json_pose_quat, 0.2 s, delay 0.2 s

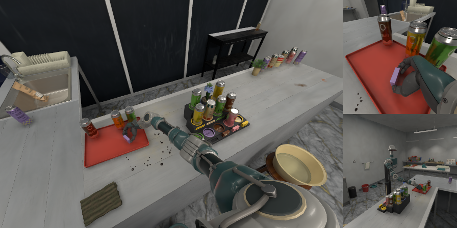R 656 -20 25, -20 54 -82, 94 35 0, 44, tips 15 15 124, 24 75 125, 7 72 126, -10 42 56, -22 42 51. Base. Head -28 46. Camera 125 -41 716, 61 -32 -72, -47 -88 0
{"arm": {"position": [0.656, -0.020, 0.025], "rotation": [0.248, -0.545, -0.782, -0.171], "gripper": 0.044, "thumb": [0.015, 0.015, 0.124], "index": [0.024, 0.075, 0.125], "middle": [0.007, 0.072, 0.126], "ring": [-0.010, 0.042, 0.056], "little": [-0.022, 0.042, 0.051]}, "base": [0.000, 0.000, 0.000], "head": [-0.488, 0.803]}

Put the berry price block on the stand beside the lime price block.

{"arm": {"position": [0.655, -0.020, 0.021], "rotation": [0.248, -0.545, -0.783, -0.169], "gripper": 0.030, "thumb": [0.016, 0.017, 0.124], "middle": [0.007, 0.072, 0.125], "ring": [-0.010, 0.043, 0.056]}, "head": [-0.491, 0.803]}
